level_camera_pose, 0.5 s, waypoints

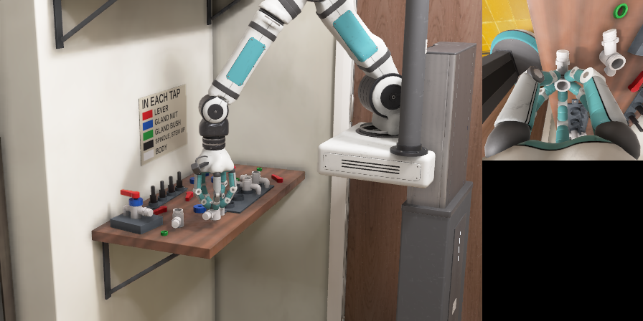R -70 593 1835, 0 100 0, -18 0 98, 21, tips 0 -19 147, 18 -6 147, 10 14 147, -10 15 147, -18 -6 146. Base. Camera 666, 0 25 97, 100 0 0
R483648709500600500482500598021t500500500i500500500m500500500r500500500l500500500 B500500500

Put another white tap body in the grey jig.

R487645731501600501561499579006t500510495i487504493m492488493r508489493l511504494
